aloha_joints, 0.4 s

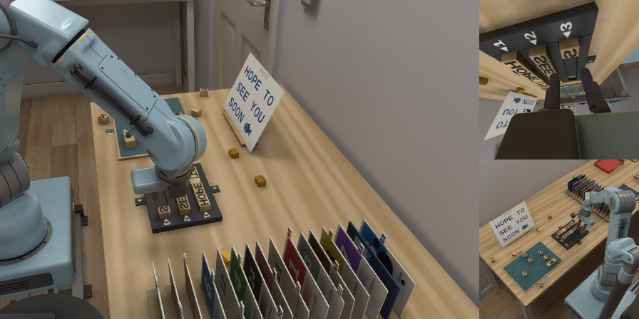R joints 51 18 24 119 0 68 32, 408 -132 52, 1 43 -90, -100 0 -1, 30. Torso joints 373. Camera 303 -829 632, 27 77 -58, 95 -30 5
[0.897, 0.320, 0.416, 2.076, -0.007, 1.178, 0.557, 0.42, 0.373]

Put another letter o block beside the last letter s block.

[0.630, 0.269, 0.440, 2.094, 0.040, 1.024, 0.934, 0.47, 0.373]
